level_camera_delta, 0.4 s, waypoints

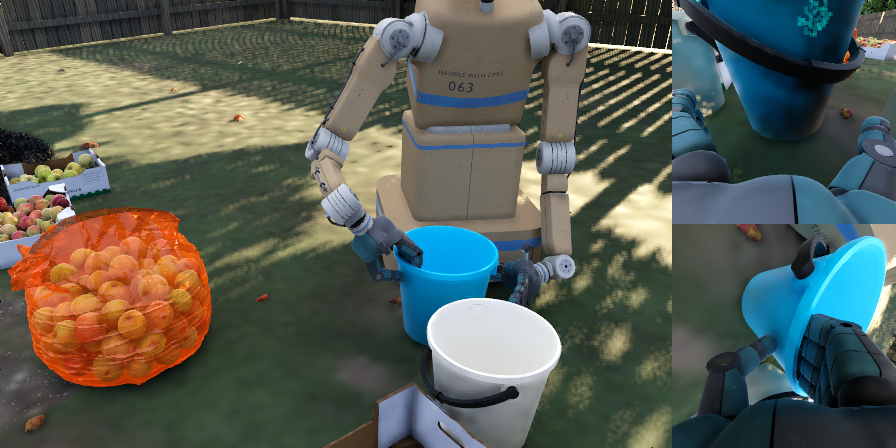R 158 747 1256, 59 78 20, 74 -62 26, 9, tips 0 -23 179, 43 12 183, 14 12 183, -14 12 183, -43 12 183. L 396 886 1344, -92 7 -39, -39 2 92, 156, tips 0 123 161, 43 -122 166, 14 -122 166, -14 -122 166, -43 -122 166. Camera 984, -1 44 90, 100 2 0

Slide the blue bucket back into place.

R462483522501532498491t500514495i500494498m500494498r500494498l500494498 L500500500i500500500m500500500r500500500l500500500
